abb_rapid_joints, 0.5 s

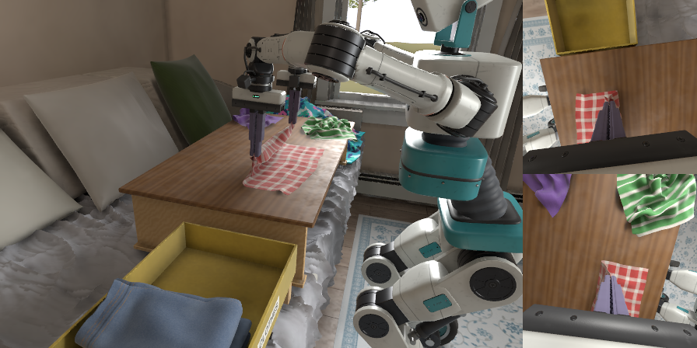R joints 108 36 -100 90 -77 90 -38, 507 -178 858, 4 0 -100, -100 -2 -4, 2. L joints 115 34 -111 89 108 -84 141, 513 186 858, 5 1 -100, 100 2 5, 2. Torso joints 202. Base. Camera 193 1060 1184, 30 -87 -39, -94 -33 2
T_ROB_R: MoveAbsJ [108.1,35.9,-99.6,90.1,-77.3,89.7,-38.1], vmax, fine, tool0;
T_ROB_R: g_MoveTo 2.1;
T_ROB_L: MoveAbsJ [115.3,34.4,-110.5,89.0,108.5,-83.9,141.4], vmax, fine, tool0;
T_ROB_L: g_MoveTo 2.2;
Set_torso [202.5];
Set_base [0.0,0.0,0.0];

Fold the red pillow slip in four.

T_ROB_R: MoveAbsJ [108.1,41.5,-101.4,103.8,-77.1,87.4,-30.4], vmax, fine, tool0;
T_ROB_R: g_MoveTo 0.0;
T_ROB_L: MoveAbsJ [115.2,39.4,-111.1,101.7,107.1,-81.9,148.8], vmax, fine, tool0;
T_ROB_L: g_MoveTo 4.1;
Set_base [0.0,-0.1,0.0];
